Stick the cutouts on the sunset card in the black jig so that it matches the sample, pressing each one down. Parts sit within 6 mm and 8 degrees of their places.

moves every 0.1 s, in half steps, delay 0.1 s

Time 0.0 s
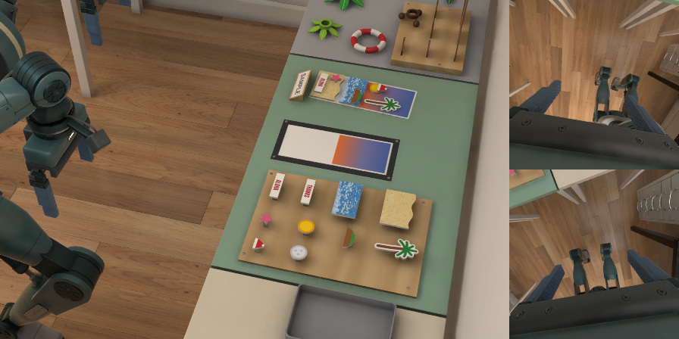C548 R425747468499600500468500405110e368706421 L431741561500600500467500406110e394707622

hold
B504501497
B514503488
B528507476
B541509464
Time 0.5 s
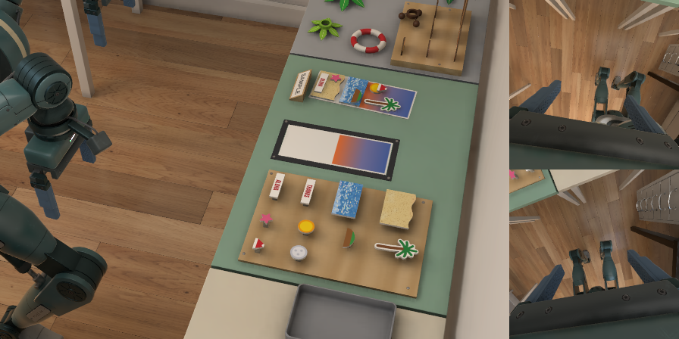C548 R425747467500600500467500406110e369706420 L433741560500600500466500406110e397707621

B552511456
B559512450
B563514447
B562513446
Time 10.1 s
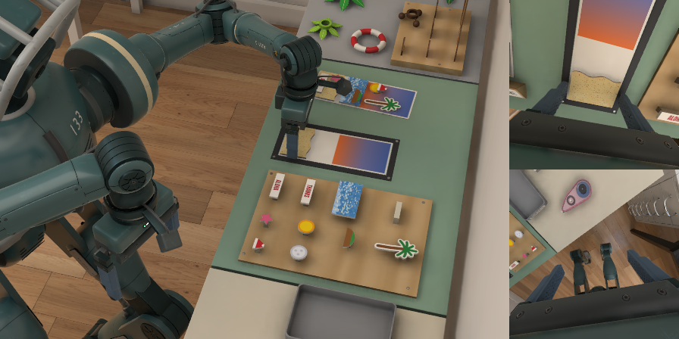C548 R456747429499600500439500421110e388706403 L518807549500600500474500404088e478777608

hold
hold
hold
hold
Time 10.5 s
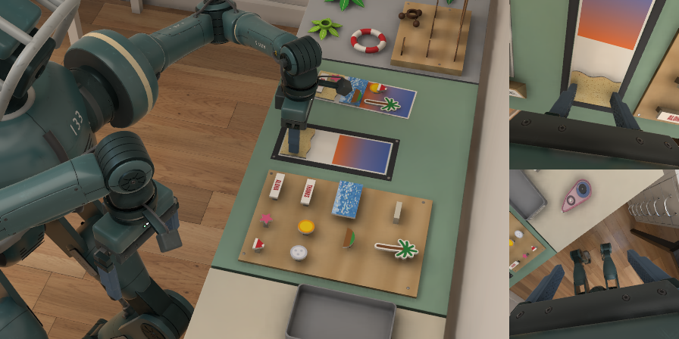C548 R456747429499600500439500421110e388706403 L518807549500600500474500404058e478777608

L500506500
L500510500e497498503
L499514501e496494504
L500512500e496490507
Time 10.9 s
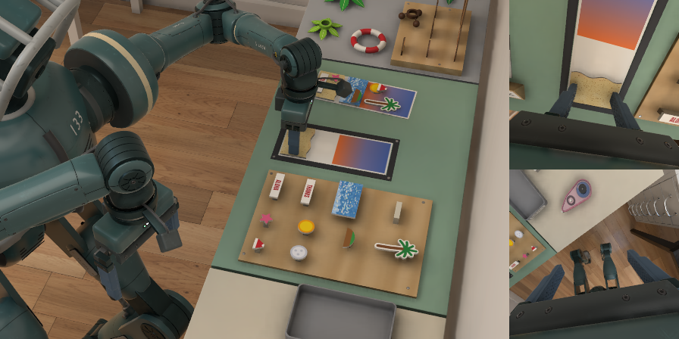C548 R456747429499600500439500421110e388706403 L518808549500600500474500404058e477777608

L500512500
hold
hold
L500502500
L503490497499500501540
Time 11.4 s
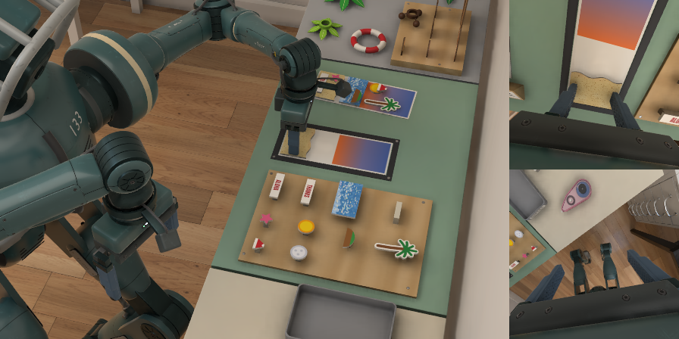C548 R456747429499600500439500421110e388706403 L518808549500600500474500404058e477775608

L509474483
L516460465500500500500
L528458442
L538462424
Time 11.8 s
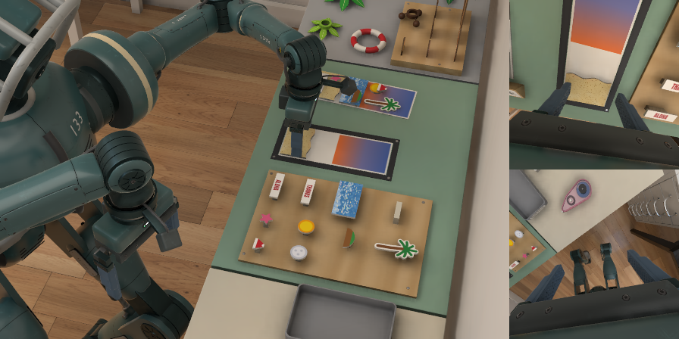C548 R456747429499600500439500421110e388706403 L520803545499600500473500404082e481769607

L542472414
L543482410e549380421
L545494409
L545502409
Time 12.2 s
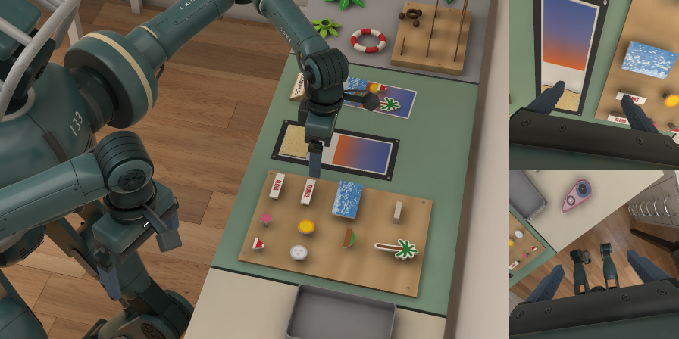C548 R456747429499600500439499421110e388706403 L529797527499600501474500404098e492741595

L542506411499502499500
L538506418
L529504438
L519502459
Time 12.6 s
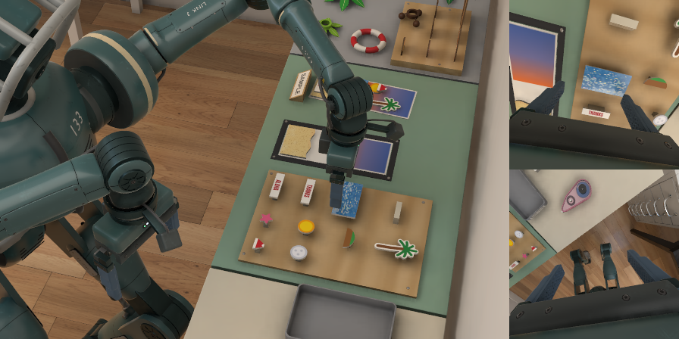C548 R456747429499600500439499421110e388706403 L537798510499600501473501404098e500729575

L509502480
hold
hold
hold
hold
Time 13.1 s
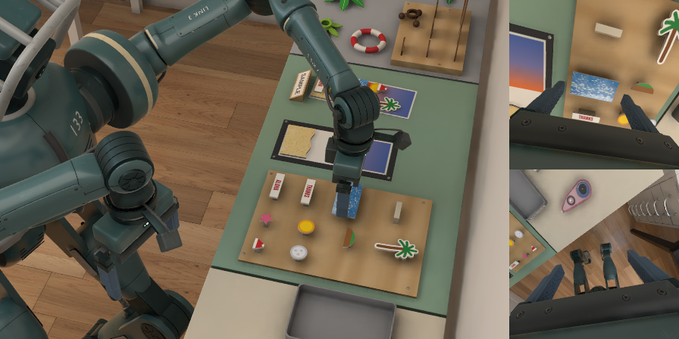C548 R456747429499600500439500421110e388706403 L539798506499600500473500404098e502728569

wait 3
L500512503500500500494
L500522503
L501524501
L500518500
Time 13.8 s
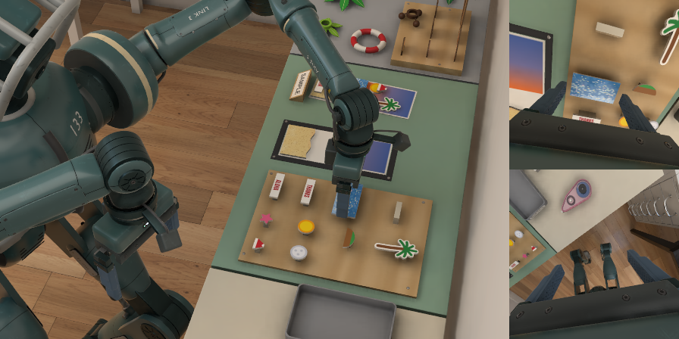C548 R456747429499600500439500421110e388706403 L539801507499600500473500404092e502729569

hold
hold
hold
L500500500500500500487
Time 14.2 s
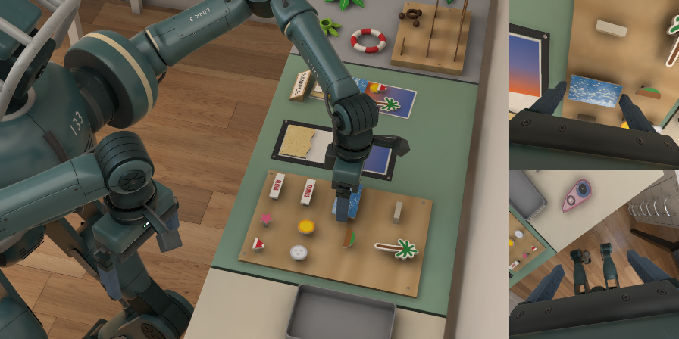C548 R456747429499600500439500421110e388706403 L539803507499600500473500404092e503730569

hold
hold
hold
L501498501
L501492501
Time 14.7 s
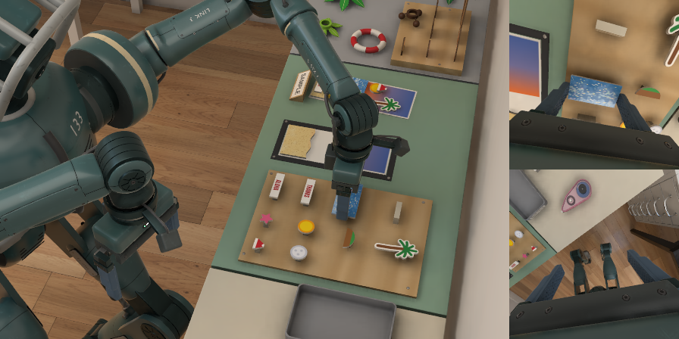C548 R456747429499600500439500421110e388706403 L539803506499600500473500404082e503730569

L498486510
L494482525
L491480548
L488480571
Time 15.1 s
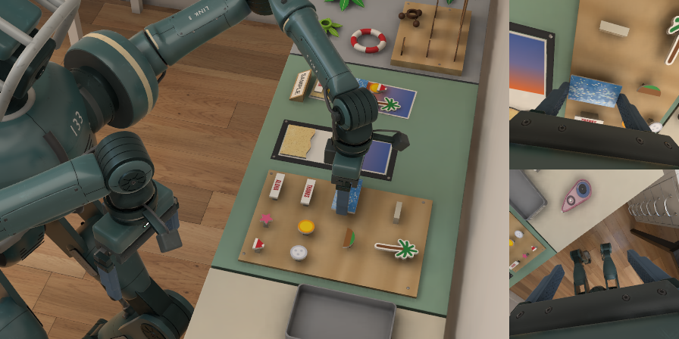C548 R456747429499600500439500421110e388706403 L538801509499600500473500404082e501729572

L485484588e469536586
L483490595
L483502595
L483520595
